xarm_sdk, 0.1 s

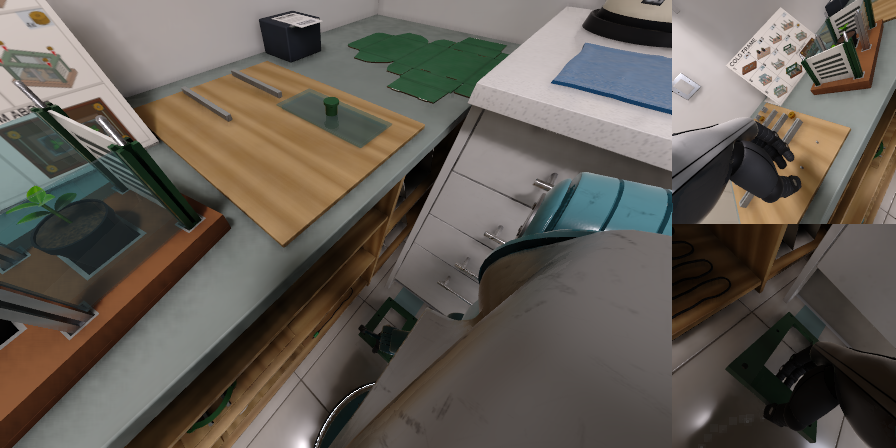R 240 -249 123, -1 43 -90, 1 -90 -43, 31, tips 16 23 125, 24 68 125, 7 69 125. L 380 458 942, 0 1 -100, -96 29 0, 20, tips 15 -30 124, 24 -65 125, 7 -65 125. Base. Head -47 54. Camera 269 -53 1052, 40 -43 -81, -73 -68 0
right.set_servo_cartesian([240.0, -249.0, 123.4, -154.3, 0.0, 0.8])
right.set_gripper_position(272)
right.move_thumb(15.6, 22.9, 124.6)
right.move_index(24.4, 68.4, 125.3)
right.move_middle(7.1, 68.7, 125.0)
left.set_servo_cartesian([380.2, 458.3, 942.4, -180.0, 0.4, -107.0])
left.set_gripper_position(179)
left.move_thumb(15.0, -29.5, 124.2)
left.move_index(23.9, -64.9, 125.1)
left.move_middle(6.6, -64.7, 125.1)
base.move(0.0, 0.0, 0.0)
head.move(-46.8, 54.0)

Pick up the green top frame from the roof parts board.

right.set_servo_cartesian([239.9, -250.5, 123.4, -154.6, 0.0, 0.8])
right.set_gripper_position(141)
right.move_thumb(19.0, 56.9, 112.6)
right.move_index(21.7, 49.6, 119.2)
right.move_middle(5.8, 51.7, 118.0)
left.set_servo_cartesian([380.1, 458.3, 942.5, -180.0, 0.4, -107.0])
left.set_gripper_position(181)
left.move_thumb(15.5, -29.3, 123.8)
left.move_index(23.9, -64.8, 125.2)
left.move_middle(6.6, -64.6, 125.1)
base.move(0.0, -0.2, 0.0)
